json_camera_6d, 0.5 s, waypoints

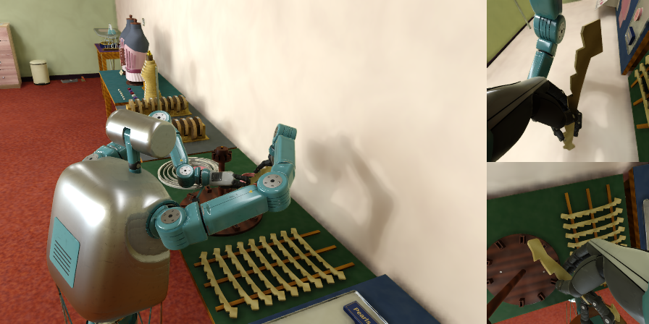R 62 55 1431, -71 32 62, 45 89 6, 22, tips 15 27 124, 21 63 125, 5 64 126. L 7 90 1374, 78 28 56, -62 28 73, 3, tips 15 -38 124, 21 -56 125, 4 -56 125. Base. Camera 950, 4 -90 -44
{"right": {"position": [0.062, 0.055, 1.431], "rotation": [0.533, -0.328, 0.780, 0.454, 0.889, 0.063], "gripper": 0.022, "thumb": [0.015, 0.027, 0.124], "index": [0.021, 0.063, 0.125], "middle": [0.005, 0.064, 0.126]}, "left": {"position": [0.007, 0.090, 1.374], "rotation": [-0.045, 0.919, -0.392, -0.624, 0.281, 0.730], "gripper": 0.003, "thumb": [0.015, -0.038, 0.124], "index": [0.021, -0.056, 0.125], "middle": [0.004, -0.056, 0.125]}, "base": [0.000, 0.000, 0.000]}

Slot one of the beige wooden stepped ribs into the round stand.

{"right": {"position": [0.075, 0.049, 1.420], "rotation": [0.532, -0.328, 0.780, 0.454, 0.889, 0.064], "gripper": 0.040, "thumb": [0.015, 0.016, 0.124], "index": [0.021, 0.075, 0.125], "middle": [0.005, 0.076, 0.126]}, "left": {"position": [0.007, 0.090, 1.374], "rotation": [-0.045, 0.919, -0.392, -0.623, 0.281, 0.730], "gripper": 0.000, "thumb": [0.015, -0.041, 0.123], "index": [0.021, -0.054, 0.125], "middle": [0.004, -0.055, 0.125]}, "base": [0.000, 0.000, 0.000]}
